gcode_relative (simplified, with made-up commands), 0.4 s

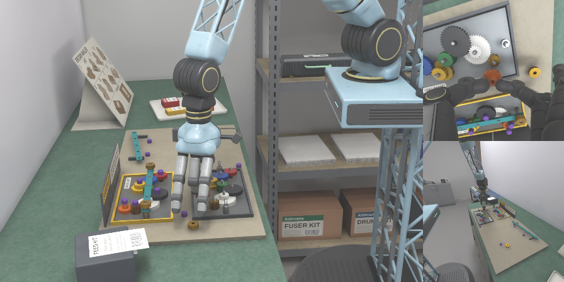R 530 398 66, 0 2 -100, 18 98 2, 9, tips 0 -19 158, 30 109 169, 0 13 160, -30 109 169. Base. Camera 407 1512 639, 8 -92 -37, -100 -7 -3

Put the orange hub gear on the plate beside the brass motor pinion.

G91 G1 X-0.8 Y-0.2 Z-13.9 A0.0 B0.0 C0.0 S0.0
